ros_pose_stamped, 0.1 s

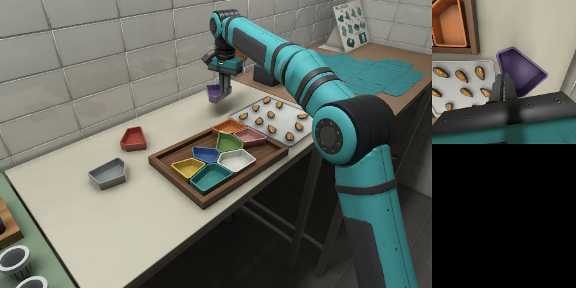R 910 -181 93, -1 0 -100, 94 35 -1, 4. Camera 146 433 539, 66 -50 -57, -60 -80 0
pose: {position: {x: 0.9098, y: -0.1809, z: 0.0933}, orientation: {x: -0.569, y: -0.822, z: 0.003, w: 0.001}}
gripper: {position: 0.0044}

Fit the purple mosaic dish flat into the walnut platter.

pose: {position: {x: 0.8943, y: -0.1518, z: 0.0938}, orientation: {x: -0.361, y: -0.933, z: 0.003, w: 0.001}}
gripper: {position: 0.0000}
